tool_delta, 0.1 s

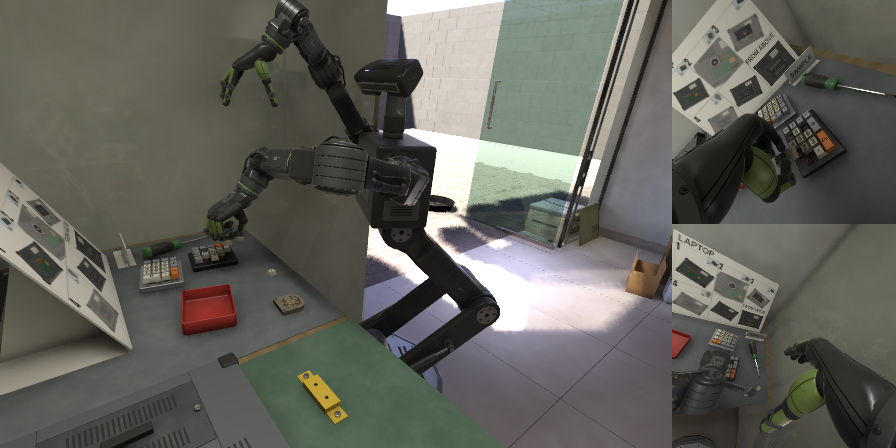R -211 56 950, 0 100 0, -99 0 -12, 96, tips 15 -12 123, 21 106 124, 4 106 125, -13 107 122, -28 104 102. L -260 388 837, 1 100 0, 91 -1 42, 4, tips 18 -32 107, 18 -59 108, 6 -43 72, -10 -40 63, -21 -39 57. Base. Camera 456, 2 37 93, 100 -4 0

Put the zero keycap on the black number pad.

R501500500500500500500t500500500 L513504504500500496498t500499499i500502499m500500500r500500500l500500500 B500500500
